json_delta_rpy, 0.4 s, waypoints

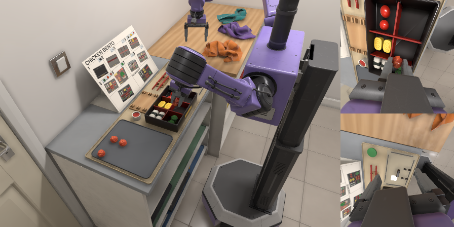R 464 -260 217, 0 0 -100, -93 -37 0, 94. L 409 128 92, 25 0 -97, -97 1 -25, 28. Base. Camera 34 916 850, 34 -64 -69, -90 -43 -4

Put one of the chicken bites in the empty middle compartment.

{"right": {"position": {"x": 0.2, "y": -0.1, "z": 0.1}}, "left": {"position": {"x": 1.1, "y": 0.3, "z": -27.6}, "grip": 0.25}}
